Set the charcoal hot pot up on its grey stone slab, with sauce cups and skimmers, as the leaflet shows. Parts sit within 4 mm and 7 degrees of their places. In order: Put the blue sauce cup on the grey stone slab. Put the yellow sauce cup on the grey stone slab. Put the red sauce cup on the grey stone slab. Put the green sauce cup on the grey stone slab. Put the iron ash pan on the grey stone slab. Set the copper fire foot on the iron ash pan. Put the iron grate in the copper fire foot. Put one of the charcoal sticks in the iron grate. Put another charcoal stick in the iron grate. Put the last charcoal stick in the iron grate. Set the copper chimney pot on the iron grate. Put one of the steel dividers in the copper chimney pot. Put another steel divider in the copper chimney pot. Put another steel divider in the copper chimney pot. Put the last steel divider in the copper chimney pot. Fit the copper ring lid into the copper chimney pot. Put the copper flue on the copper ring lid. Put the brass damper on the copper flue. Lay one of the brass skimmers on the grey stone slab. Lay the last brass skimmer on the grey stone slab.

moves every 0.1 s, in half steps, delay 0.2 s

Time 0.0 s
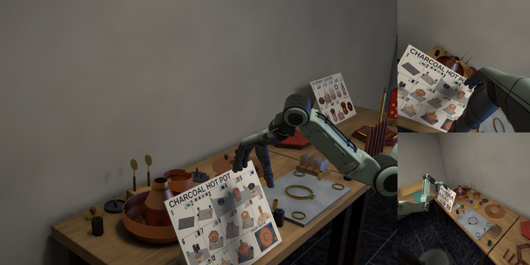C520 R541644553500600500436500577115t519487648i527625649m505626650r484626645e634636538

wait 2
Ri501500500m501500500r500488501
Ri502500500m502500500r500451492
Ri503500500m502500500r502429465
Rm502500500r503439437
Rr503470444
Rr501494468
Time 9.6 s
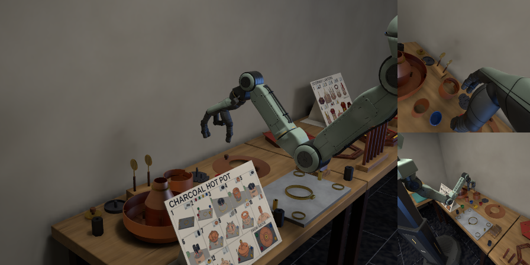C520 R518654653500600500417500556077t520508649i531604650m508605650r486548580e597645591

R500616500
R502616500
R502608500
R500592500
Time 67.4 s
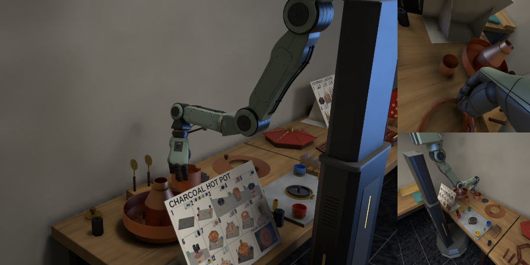C520 R489695661507595531477532408000t520549648i531565649m507566650r486552568e550622614

R566486530503550498500
R564486531503550498500
R566488530503550498500
R567486532505550497500
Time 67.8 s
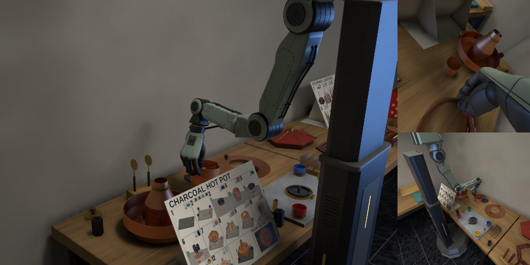C520 R504692668518595526444532423000t520548648i531565649m507566650r486552568e560625611

R569486531505550497500t501523490
R567486527503548498500
R567486525502548496500
R570486525504550495500
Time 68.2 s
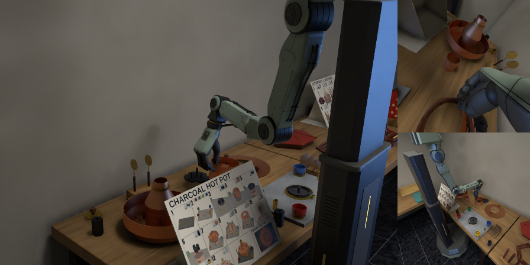C520 R520690674527595518419532450000t520548648i531565649m507566650r486552568e568627607

R572486524504550495500
R573486519502550496500
R572486517502550496500
R572486514501548494500
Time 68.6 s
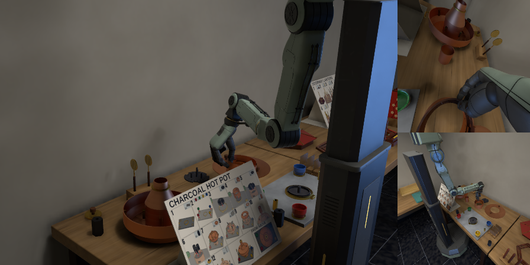C520 R538688679532595505406532489000t520548648i531565649m507566650r486552568e573628603

R574486513501548494500
R575486512501550494500
R576486509499550496500
R575486507499550496500
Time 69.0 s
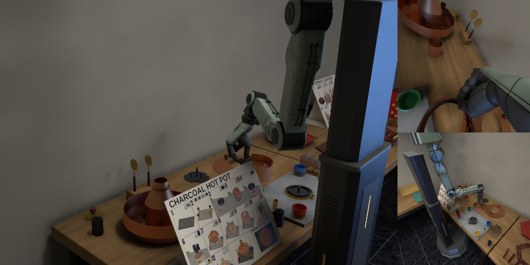C520 R554685682532594492409533525000t520548648i531565649m507566650r486552568e577629598

R575486505498550494500
R576486502498548494500
R575486500499548496500
R577486499499550496500
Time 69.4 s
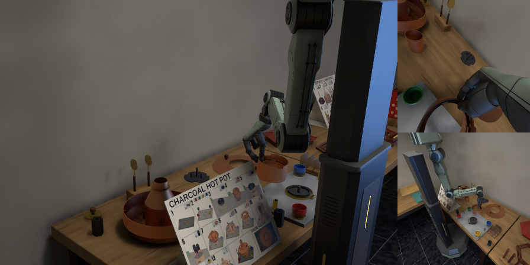C520 R571683682527594480425534557000t520548648i531565649m507566650r486552568e579630595

R577486499498550494500
R577488499498550494500
R578492501497548495500
R577498499497548495500
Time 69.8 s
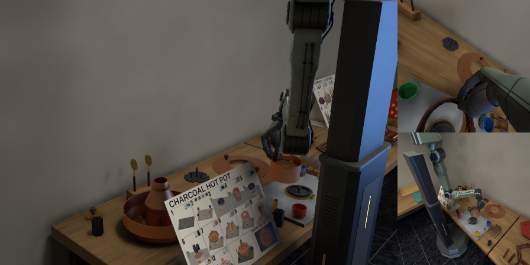C520 R588681681518594471453534582000t520548648i531565649m507566650r486552568e580630592

R572510500497548495500
R559524499498544497500
R540536499498536497500
R519544499496526498500
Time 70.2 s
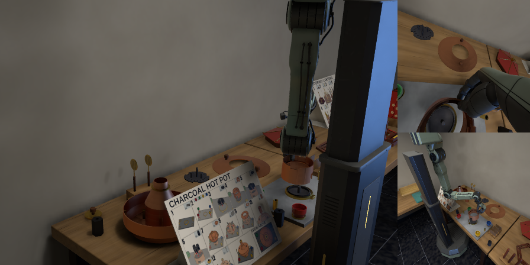C520 R603684681507594466485535593000t520548648i531565649m507566650r486552568e581630592

R507544500496514498500
R500536500
R497520499
hold
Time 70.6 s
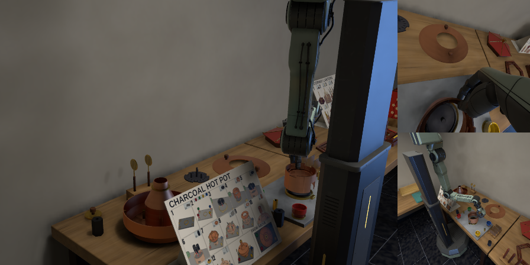C520 R606694681503593464498536593000t520548648i531565649m507566650r486552568e581630592

hold
hold
hold
hold
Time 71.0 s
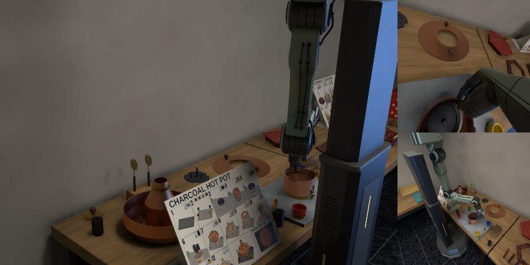C520 R606695681504594465497535594000t520548648i531565649m507566650r486552568e581630591

hold
Rt501524490i498491497
R502496499496500501500
hold
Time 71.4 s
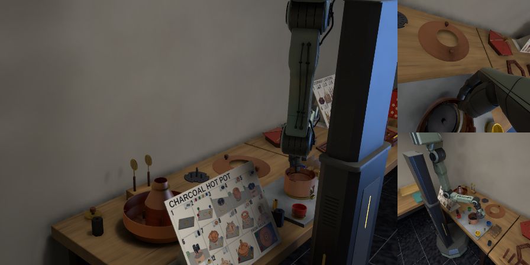C520 R606695681504594465497535594000t520548648i531565649m507566650r486552568e581630591

R500496500
hold
R500498500489498502500
R501498502483496504500
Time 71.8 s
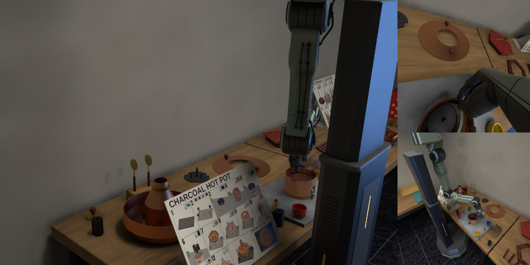C520 R606695680503593464497536593000t519548648i531565649m507566650r486552568e581630592

R502500503
R501506502
R499508498
R499506498497500499500
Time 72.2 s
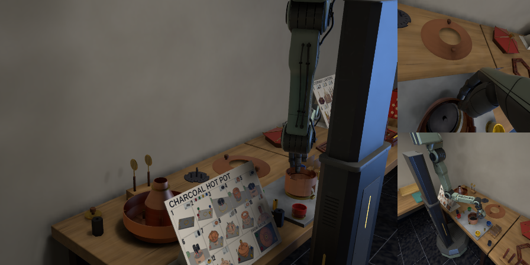C520 R606696680502591458495542591000t519548648i531565649m507566650r486552568e582629596

R500506500
R501506502
R500510500
R500508500
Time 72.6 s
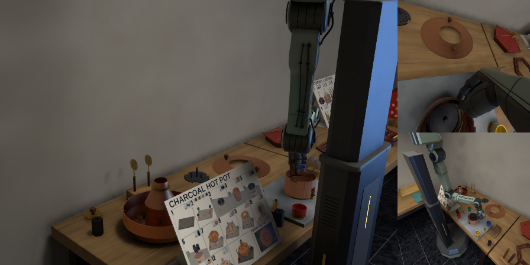C520 R606698680502591458495542591000t519548648i531565649m507566650r486552568e582629596

R499506498
hold
hold
hold
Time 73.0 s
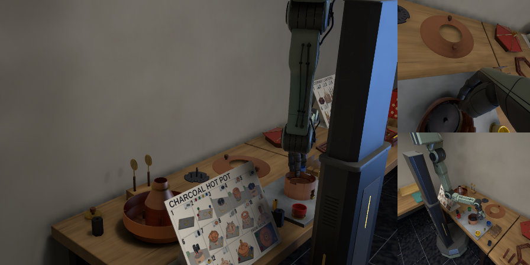C520 R606700680502591459495542591000t519548648i531565649m507566650r486552568e582629596

R501504497498500501500t500512496i499496499m500493497
R501502497t500501500i500501500m500500501
Rt500499500m500501500
R499504498497500499500i500501500m500501500
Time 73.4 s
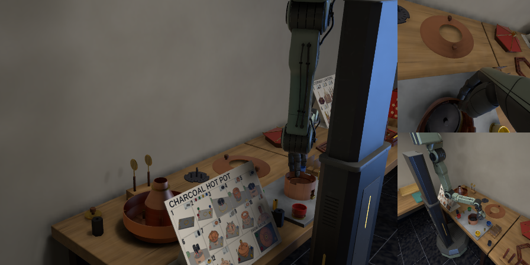C520 R606700680502591459495541591000t520547648i531565650m508566650r486552568e582629596

Rm500501500
Rt500499500i500501500m500502500
Rt500495500i500505500m500506500r500500501
R500496500t500490500i500511500m500508500r500498505
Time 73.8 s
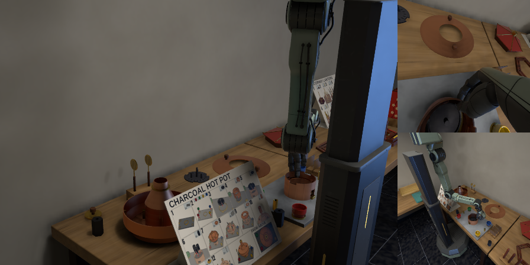C520 R606700680502591458495542591002t519546648i531567650m507568650r486552568e582629596

R500486500t500492500i500511500r500499506
R501472502i500505500r500499506
R500454500m501501500r500499506
R500444500i500498500r500498505
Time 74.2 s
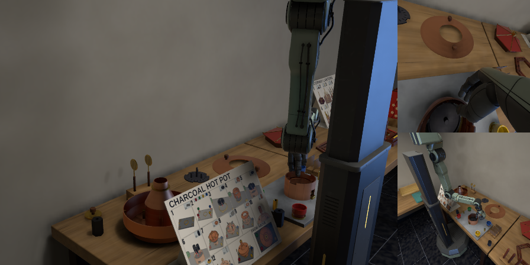C520 R606697680502591458495542591020t519537648i531578650m507576650r486551573e582629596

R500452500r500498504
R500464500
R500480500
Rr500500501
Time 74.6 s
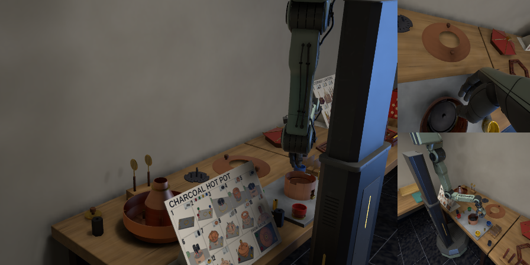C520 R606687680502591459495542591019t519537648i531576650m508576650r487549579e582629596

hold
hold
Rt500498501i500503501
Rt500488502i499515503m499491493
Rt500471503i496528503m498478472
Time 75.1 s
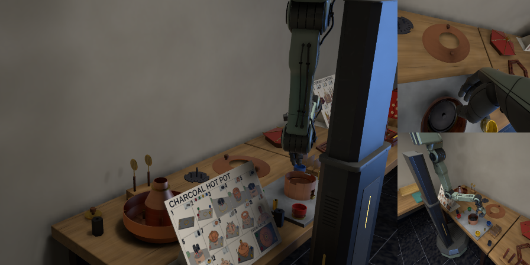C520 R606686680502591458495542591021t519536649i531577650m508575650r487549580e582629596

Rt500462501i492539500m499478454
Rt501463497i491534496m500486454
Rt500476496i493521495m501499470
Rt500488497m501500485
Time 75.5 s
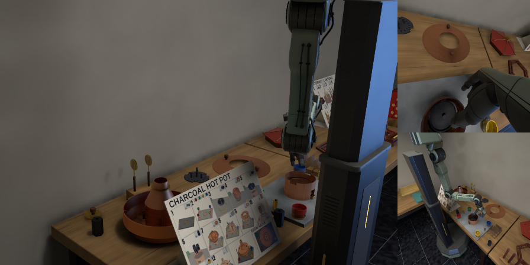C520 R606686680502591458495542591066t519499651i524617651m507552605r487549580e582629596

Ri498505498m501501493
hold
Rt500502501i499500500m500500499
R481502503503494501500t500506501i500496500
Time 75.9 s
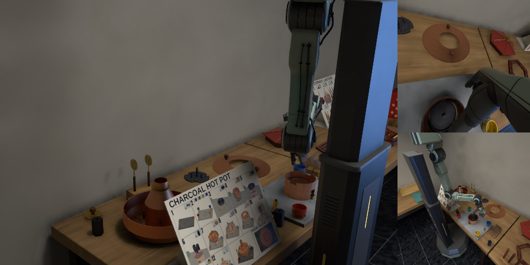C520 R606686680502591458495542591080t519487648i520621650m508553590r487549580e582629596

R455506508506488501500t500509501i500493500
R430508514507484500500t500511501i500491500
R411510519510480501500i500490500
R398512520512476504500t500506500i500490500
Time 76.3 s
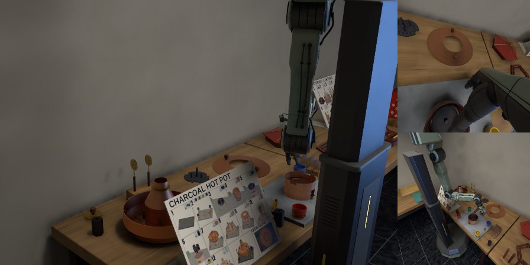C520 R597687682505592461488539591069t519495649i520613650m508552590r487549580e581630595

R389512521513472505500t500504499i500489500
R385512522513472505500t500502498i500489500
R383514523514472507500t500505499i500489500
R383514523514472507500t500508500i500495500
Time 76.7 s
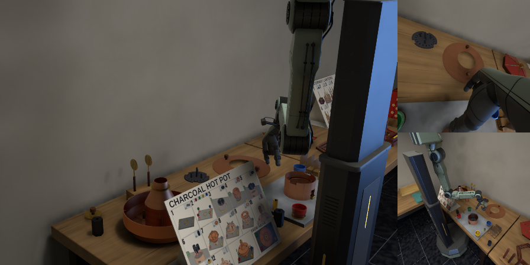C520 R574690688511595471469531590054t520503649i520600650m508552590r487549580e579630593

R383514523513472508500t500510500i500496500
R383514523514470510500t500511500
R386514524514470510500t500501500i500497500
R386512524512472511500t500507500i501490499m500500498r500500498
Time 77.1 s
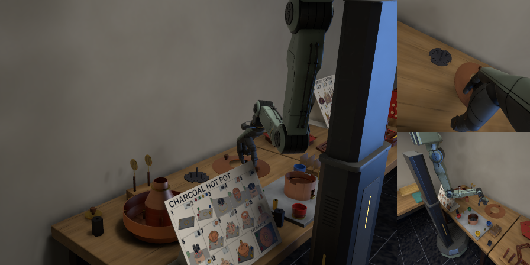C520 R548693694512598483449520583040t520513649i520593650m508552590r487549580e577629596

R386512524511472512500t500501500i499500500m500501500r500499500
R390512523511472512500t500505500i500502500m500500501r500500501
R397512523511474512500t500503500i499505500m500500501r500500501
R410512520508478512500
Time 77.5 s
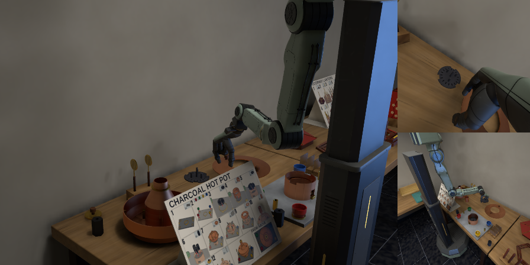C520 R523696700508599493431510571035t520517649i520591650m508553589r487548579e572628605

R422510516507482510500
R440506514506486508500
R455504511504488507500
R474502508503492505500
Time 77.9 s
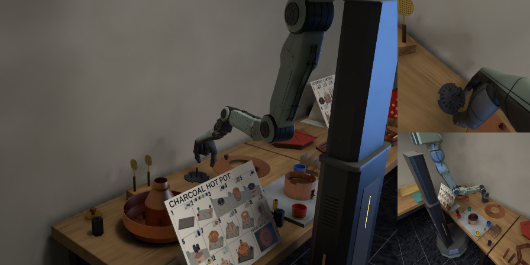C520 R506699704502600499421503561034t519520649i519592650m508552590r487548580e566625613

R489500502
hold
hold
hold
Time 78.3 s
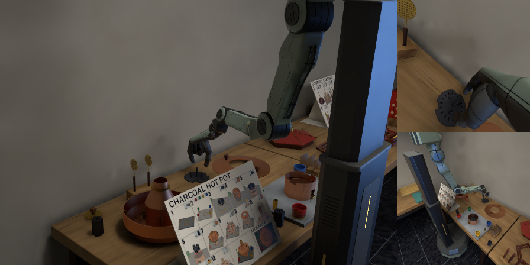C520 R502699705501600500419500558034t519520649i519592650m508552590r487548580e565625615

hold
hold
R501500502
hold
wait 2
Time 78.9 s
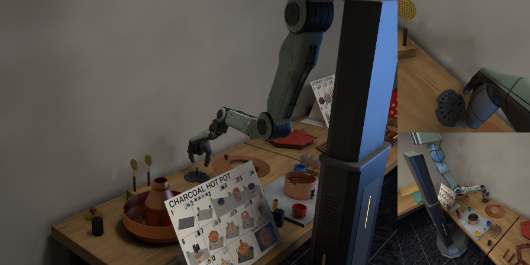C520 R502699705500600500419500558034t519520649i519592650m508552590r487548580e565625615

R500524500t500503500i500498500
R500548500t500505500i500495500
R500556500t500505500
R500548500t500505500i500495500
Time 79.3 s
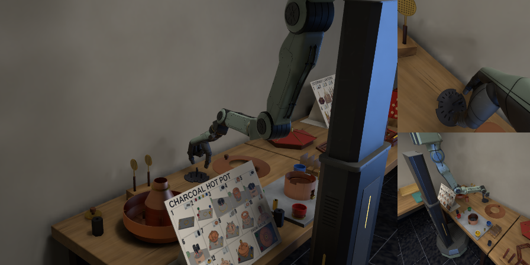C520 R502704705500600500419500558031t520522649i519591650m508552590r487548580e564624616

R502536499t500505500i500496500
R502522499i500496500
R500510500t500504500i500496500
Rt500505500i501496500
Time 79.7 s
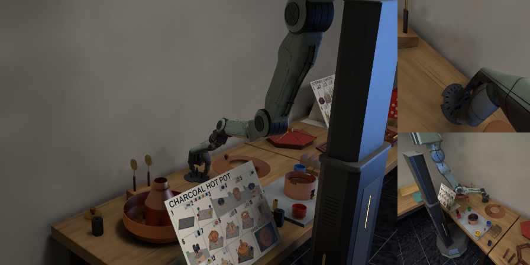C520 R502713705500600500419500558022t520527649i520586650m508552589r487548580e563623619

Rt500505500i501496500
Rt500505500i501496500
Rt500500499i500496500
Rt500505499
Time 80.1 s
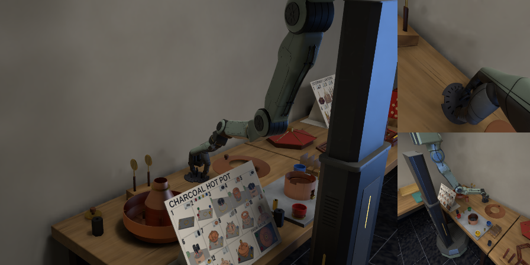C520 R502713705500600500419500558017t520531649i521582650m508552589r487548580e563623619

Rt501510497i501492498m500500497r500500497
Rt501516496i501487496m500500496r500500496
Rt501516496i501486496
Rt501516496i502486496m500500496r500500496
R500496500m500500496
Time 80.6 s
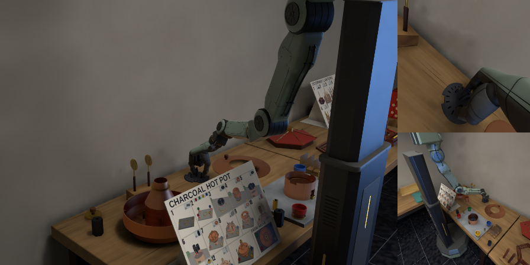C520 R502713705500600500419500558015t519533648i520581650m508552586r487548576e563623619

R500482500m500500496r500500497
R504464499m500500496r500501497
R517448493499502498500
R534440487m500500496r500501497
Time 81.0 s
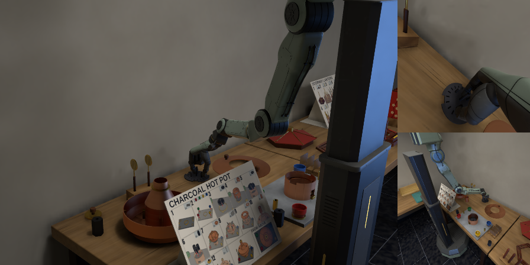C520 R503709705500600500419500558015t519533648i521581650m508552581r487549573e564624617

R558444478498502497500
R579454471497502495500m500501497r500501497
R590466466495502496500
R595474465495504496500
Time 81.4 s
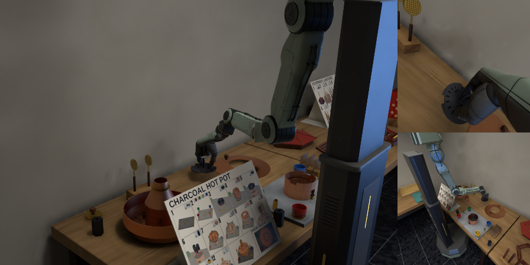C520 R517697699503600499420503560015t519533648i521581650m508553577r486550569e570627607

R596480464497504495500m500501499r500501499
R598482463497502495500
R598482463497502495500
R596482464497502495500
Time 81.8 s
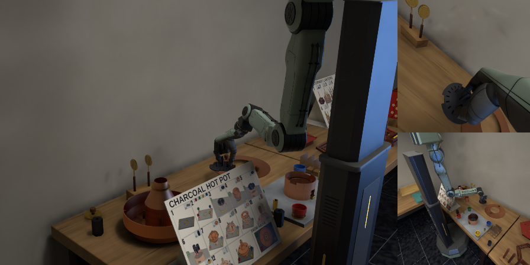C520 R538692691505600497421506562015t519533648i521581650m508554576r486551567e577630595

R596484464494502494500
R599484465494504494500
R599482465496504493500
R598482463
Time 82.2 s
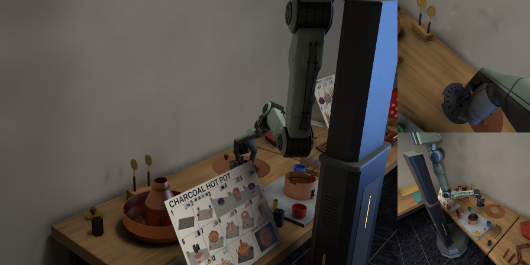C520 R557689683507600494423509563015t519533648i521581650m508554576r486551567e579630586

R598482463497502495500
R596482464494502494500
R596482464494502494500
R596484464496504493500
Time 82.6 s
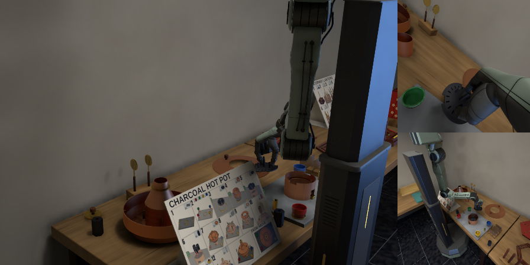C520 R581685674510599491425513564015t519533648i521581650m508554576r486551567e577630581

R593484466496504493500
R587484468
R576490473497502495500
R562500478495502496500
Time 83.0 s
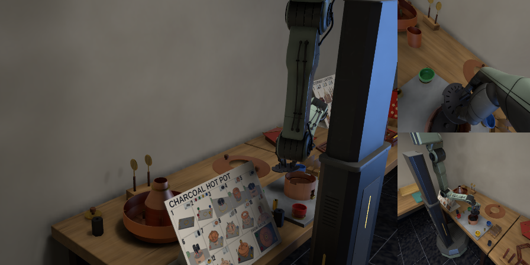C520 R600681666512599490427516566015t519533648i521581650m508554576r486551567e576630582

R543514485495500496500
R523522492
R508516497
hold
